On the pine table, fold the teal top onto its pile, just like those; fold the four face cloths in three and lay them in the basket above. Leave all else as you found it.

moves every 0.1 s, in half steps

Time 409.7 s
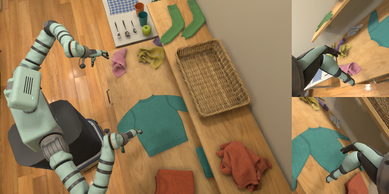C568 R471784307500600500585500552080t513490603i518589604m503590605e426758226 L426752408500600500415500448080t513510603i518411604m503410605e360731450

R496496500 L497498501
B504497494
B513491480
B524483463
B532475449
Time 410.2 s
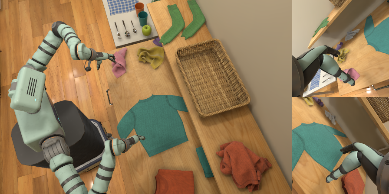C568 R476783296501600500589500545080t513490603i518589604m503590605e427757221 L440752400500600500411500455080t513510603i518411604m503410605e374731448

B538471441
B538471440
B534474446
B526480459
B515488476
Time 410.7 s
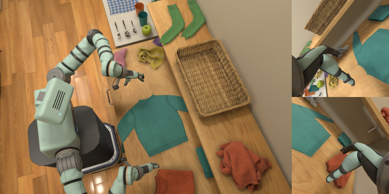C568 R492785264499600501596500527080t513490603i518589604m503590605e426758200 L476753373499600501404499473080t513510603i518411604m503410605e420730433

hold
L488494508
R494494504
hold
hold
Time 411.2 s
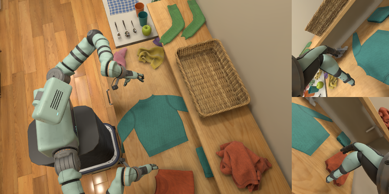C568 R490784264500600500596500527080t513490603i518589604m503590605e426758198 L475752373500600500404500473080t513510603i518411604m503410605e423731432

hold
hold
hold
hold
hold
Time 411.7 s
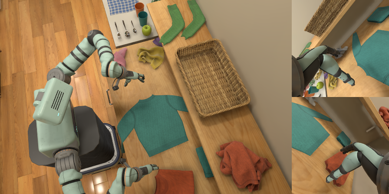C568 R491784264500600500596500527080t513490603i518589604m503590605e426758198 L475752373500600500404500473080t513510603i518411604m503410605e423731432

R498504508t500505501i500495501m500495500 L493516486t500495501i500505501m500505500
R498512514500498500500t500510501i500490501m500489500 L487534470500498500500t500490501i500510501m500511500
R498516519t500511501i500488501m500488500 L484542464t500489501i500512501m500512500
R497518521500498500500t500512500i500489500m500488500 L481546460500498500500t500488500i500512500m500512500
R496520522t500511500i500489500m500488500 L479552460t500489500i500511500m500512500
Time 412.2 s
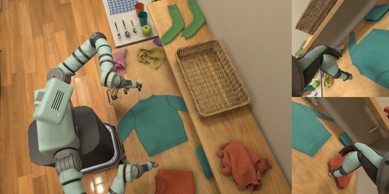C568 R491789268499600500596501528058t513504605i518574606m503575605e428756199 L472763364500600501404500472058t513496605i518426606m504425605e426732428

R497522525501496498500t500511500i500489500m500488500 L478556457498498499500t500495500i500502500m500502500e528524473
R499526526t500502500i500497500m500495500 L476560456498496499500t501481498i500511499m500507499
R499528526500496500500t500512499i500494499m500497499 L474564455t500497500i500503500m500503500
R499530526t500501500i500497500m500498500 L475566453500498500500t500486498i500510499m500507499
R499532526500498500500t500504500i500496500m500496500 L474568455500496500500t499505500i500497500m500500501e531526457
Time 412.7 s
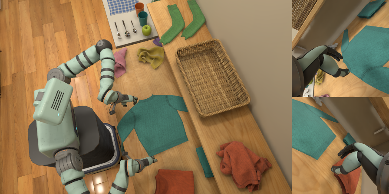C568 R491798275500600500595500531038t513514604i518564605m504566605e433759202 L466781351500600501405501469034t513482604i518437605m504434605e434736419

R501534527500496500500t501509498i500493499 L474568457500496500500m500499500e530532459
R501534527501496498500t502526493i500483496m500491498 L474568457498496499500e528532453
R501534527501496498500t500503500i500498500m500498500 L473568459498496499500e525534454
R501534527500496500500t499492502i500506502m500501501 L474566461e523538455
R500536524500496500500i500509502 L474566466500498500500e520540456
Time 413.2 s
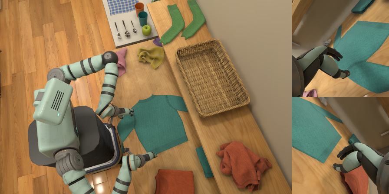C568 R492808282500600500594500534027t513521604i518560605m503561605e439771206 L460801340501600500406501466044t512489604i518432605m504432605e441744406

R503536523500496500500m500502500 L475564469499496502500e517540457
R503534521500496500500 L478558470499496502500e513538458
R502532519i500501500 L478554472500496500500e510506450
R501528518501498498500 L475552473e503428422
R500524515501498498500 L480544477498498499500e482356382
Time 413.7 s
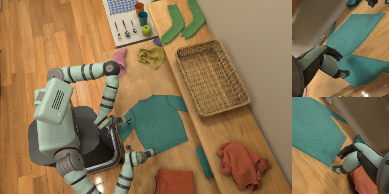C568 R494818287500600500593500537033t512516605i518562606m503563605e441782210 L454818331500600501407500463044t512489604i518432605m504432605e444743390

R498514508500498500500 L491520491e474384409
Le486456469
hold
hold
L499498502
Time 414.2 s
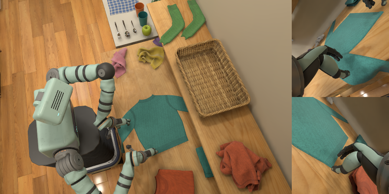C568 R494820288500600500593500538034t512516605i518563606m503563605e441784212 L453820331500600500407500462044t512489604i518432605m504432605e441728378

L498498499
R496494498
R496492498
hold
R497496503
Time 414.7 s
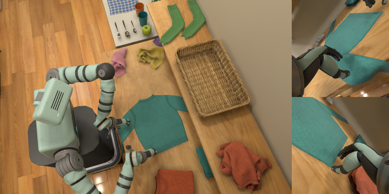C568 R494819287500600500593500538034t512516605i518563606m503563605e441783211 L453820331500600500407500462044t512489604i518432605m504432605e441728378

hold
R497496501
R497500501 L497500501500502500500
R499510502 L497510503500510500500
R500520504 L497520503500516500500
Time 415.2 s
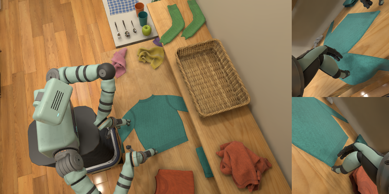C568 R494821288500600500593500538034t512516605i518563606m503563605e441784212 L453822331500600500406500467044t512489604i518432605m504432605e441729379

R500524504 L498526504500518500500
R500524504 L498526504500518500500
R498520504 L497520503500512500500
R497516501 L497516501498506499500
R498512499 L497512501
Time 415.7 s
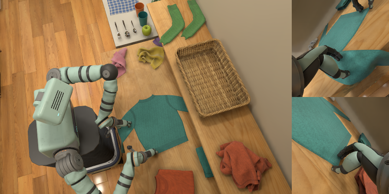C568 R494828288500600500593500538034t512516605i518563606m503563605e439788213 L453828331500600500402500478044t512489604i518432605m504432605e443736381

R497508501 L497508501501502498500
R497504501 L497506501
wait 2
Lt500501500
Lm500500501
R499498502 Lt501501501
R498498504
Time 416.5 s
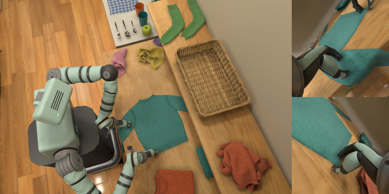C568 R494829288500600500593500538034t512516605i518563605m503563605e439790213 L453829331501600500402501479044t513489604i518432605m504432605e443737381

hold
Rm500500501 Li500501500
R499498502 L497502501t500502500
hold
R499498502t500504500i500496500m500496500 Lt500497500i500504500m500504500
R501500503t500505500i500494500m500495500 L499502502t500496500i500505500m500505500
R501502503t500505500m500495500 L501502503i500505500m500505500
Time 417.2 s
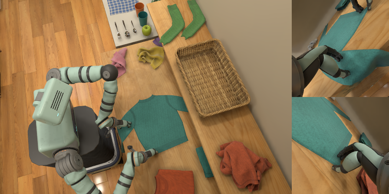C568 R495829289500600500593500538026t513520605i518559606m503558605e439790213 L454829331500600500402501479040t513488605i518435605m504435605e443737381

R501502503t500505500i500494500m500495500 L503502503t500495500i500505500m500505500
R501502503t500505500i500494500m500495500 L503502503i500505500m500505500
R502502501t500504500i500494500m500495500 L504502502t500495500i500505500m500505500
R502502501t500504500i500494500m500495500 L504502502t500495500i500505500m500505500
R501502503t500505500i500494500m500495500 L503502503t500494500i500505500m500505500
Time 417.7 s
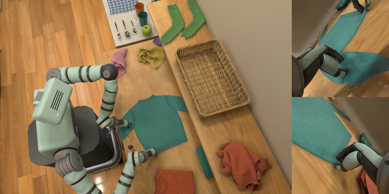C568 R496829289500600500593500538014t513525605i518552606m503552605e440790214 L455829332500600500402500479031t512485605i518441605m504442605e443737382

R501502503t500505500i500493500m500495500 L503502503t501494500i500505500m500505500
R502502501t500505500i500493500m500495501 L504502502t500493500i500505500m500505500
R502502501t500505500i500493499m500495500 L504502502t500492499i500506500m500505500
R501502503t500506500i500492498m500495500 L503502503t501492499i500506500m500505500
R501502503t500506500m500495500 L505502504t501493500i500506500m500505500
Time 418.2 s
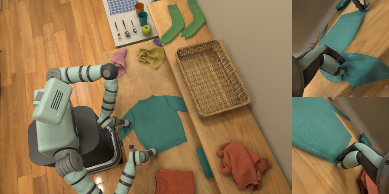C568 R497829290500600500593500538000t513530606i518543606m503544605e441790215 L456829332500600500402500479014t512477605i518450606m504450605e444738383

Ri500495498m500495500 L504502502i500506500m500505500
Rt500503499m500495500 L501502503t500495500i500506500m500505500
Rt501518494i498490496m500496498 L503502503t500493500i500507500m500505500
Rt504533484i497481490m501491494 Lt500493500i500507499m500505500
Rt507545472i496473483m501487491 Lt500493499i500506498m500505500
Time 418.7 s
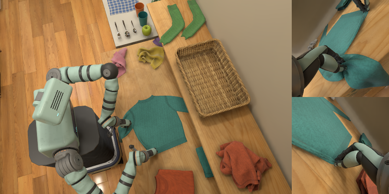C568 R497829290500600500593500538000t512531606i518542605m504541605e441791215 L457829332500600500402500479002t512472605i518457606m504456606e444738383

Rt508545471i496472482 L499502502t500496499m500506500
Lt501492498m500502499
Lt503476491i498513494m500506496
Lt505462480i497522488m501510493
Lt507457473i496527483m501513491
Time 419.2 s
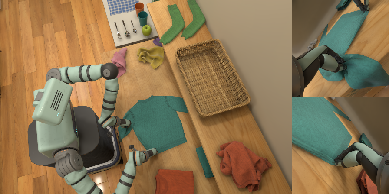C568 R497829290500600500593500538000t511533605i518539605m504542605e441791215 L457829332500600500402500479000t512470605i518458605m503460604e444738384

hold
Lt507458473i496528482
hold
Lm501512493
L499498502
R499496502499500502500 L501486503
R499490502498500504500 L505476504
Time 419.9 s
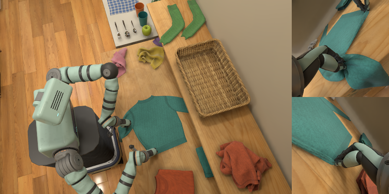C568 R497829290500600500593501538000t511533605i518539605m504542605e441790215 L458828333500600500402500479000t513469605i518458605m503461604e443737384

R499488502498500504500 L506470505
R497486501498500504500m501486491 L508466506500498500500
R499486502497500505500 L510464507
R501486503497500507500 L512466508500498500500
R503488503497500507500 L516468509
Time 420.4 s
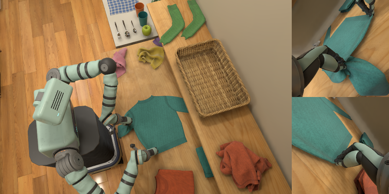C568 R497826290494600497592506538000t510535605i518537604m503542605e444788216 L461820334500600500403500477000t513469605i518458605m503461604e442731387

R503490503496500509500t509541473 L519466511500498500500
R503490503495500511500 L523466513500496500500
R505490504495500511500 L527468513
R506492505494500513500 L529472513500496500500
R506492505494500513500 L531478514
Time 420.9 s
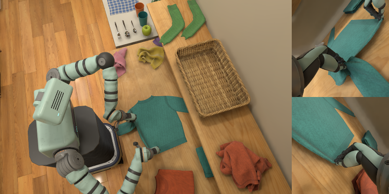C568 R499825290486599494591516537000t510536604i518537604m502542605e449785219 L467813337500600500403500475000t513469605i518458605m503461604e439726393

R506492505494500513500 L531482514498496499500t507458473
R506492505497500512500 L529486513
R506492505497500512500 L530486516501496498500
R505494503495500511500 L530488516501496498500
R507494503493500510500 L527492513500496500500
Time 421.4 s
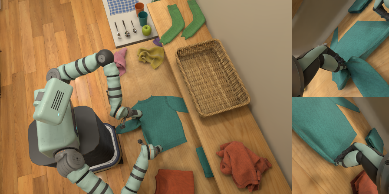C568 R501823291473596489588529536000t510536604i518537604m502542605e454783224 L478808341500600500404500471000t513469605i518458605m503461604e439726396

R506494505495500511500 L527494513500496500500
R505494504496500509500 L525494512
R503494503497500507500 L519496511501498498500
hold
L499496502
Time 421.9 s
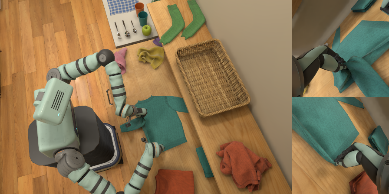C568 R502823292465593486586537535000t510536604i518537604m502543605e458781227 L484808343500600501405500469000t513469605i518458605m503461604e439727398

L497496501498500499500
hold
hold
hold
hold
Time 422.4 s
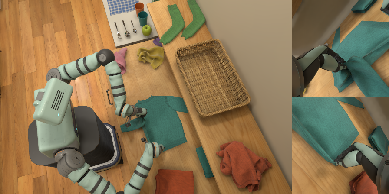C568 R502823292466593486586537535000t509536604i518537604m502543605e458781227 L484808343500600500405500469000t513469605i518458605m503461604e439727398

L496494500
hold
hold
hold
hold
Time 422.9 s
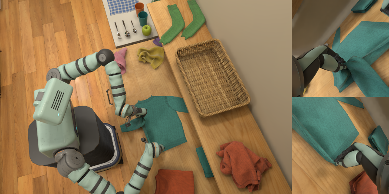C568 R502823292466593486586537535000t509536604i518537604m502543605e458781227 L483808343500600500405500469000t513469605i518458605m503461604e439727398

hold
hold
hold
R501498503498500504500 L506500505
R505498504497500507500 L516504509500498500500
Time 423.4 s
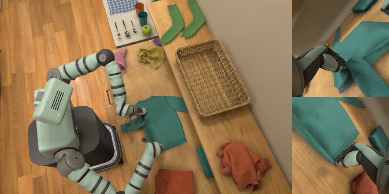C568 R503823292464592485585539535000t509536604i518537604m502543605e458781228 L485808344500600500405500469000t513469605i518458605m503461604e439728398

R506498505496500509500 L521508512
R506498505495500511500 L523512513500498500500
R507498503494500513500 L523514513500496500500
R509498504494500513500 L525514514
R508500506495500511500 L525516514500498500500
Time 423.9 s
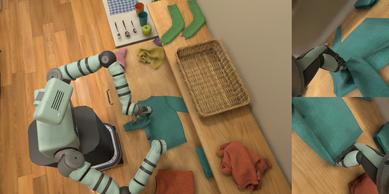C568 R505823293453586481580550533000t509536604i518537604m502543605e462780233 L492812347500600500406500466000t513469605i518458605m503461604e441732399

R506500505494500513500 L525518512500496500500
R506502505494500513500 L524520511
R508502506494500513500 L523522513501496498500
R507504503494500513500 L521522512
R505504504495500511500 L518522508498498499500
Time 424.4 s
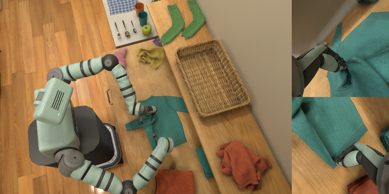C568 R507825294443579477573562530000t509536604i518537604m502543605e466778240 L499819350500600500407500463000t513469605i518458605m503461604e442739398

R503506503493500510500 L514524509498498499500
R503504503493500510500 L512522508
R503504503496500509500 L508522506
R501504503497500507500 L506518505
R499502502497500505500i496477484 L503510503
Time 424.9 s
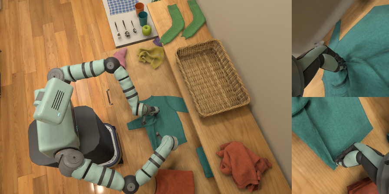C568 R508827294436572474567569527000t509536604i518537604m502543605e469778246 L503826351500600500407500462000t513469605i518458605m503461604e443745397

hold
R497496501
hold
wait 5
R499494502501500498500m502485492 Lt506458474
R502492501t507528484i498487492m502493495 L499494502t504469484i497518490m501503496
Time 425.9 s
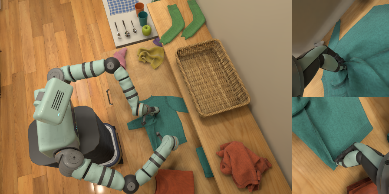C568 R509827294436573474567569527000t509536604i518537604m503543605e469778246 L503826351500600500407500462000t512469605i518458605m503461604e443746397

R502490501502500496500t504502497i500511501m501508499 Lt501494496i499497498m500488500
R501490503t503482500i501522502m500514500 L499494502t500513500i500482500m500481501
R501490503502500496500t504478501i500525502m500517501 L499494502t500517500i499479500m500479501
R501490503502500496500t504479501i499521500m500515501 L499494502t500518501i499481500m500485501
R501490503502500496500t501491500i499508499m500507500 L499494502t500508500i500493500m500493501
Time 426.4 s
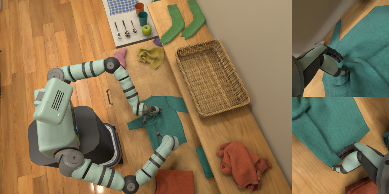C568 R510825295438575475569566528034t513516604i518563605m504563605e469778246 L503825351500600500407500462034t512484605i517436605m503437605e443745397

R501490503502500496500i500501500 L499494502m500499500
R502492501502500496500 L499494502
R500492500500500496500t500501500m500499500 L499494502i500501500
hold
R497494501
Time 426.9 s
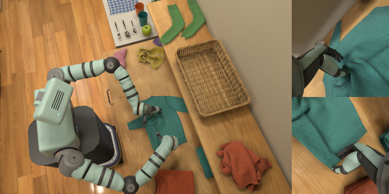C568 R511824295441577475571564529034t513516604i518563605m504563605e469777245 L504824351500600500407500462035t513485604i518437605m503437605e443745397

hold
hold
R495476502503500493500e499502493 L498478504
R493454501507500485500 L500458504
R490446502508500482500 L497450505
R487450505509500480500 L498448510
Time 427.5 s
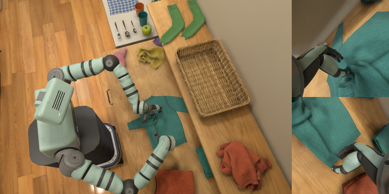C568 R510817295448583479577556531034t513516604i518563605m504562605e468775240 L504818352500600500407500462035t513485604i518437605m503437605e443741399

R478460510510500478500 L496450514
R470470513509500476500 L493450521500502500500
R455476521510498474500 L489450533500504500500
R437478531513498473500 L484450543500506500500e478464538
R426482536513496473500 L480452553500508500500e474470547
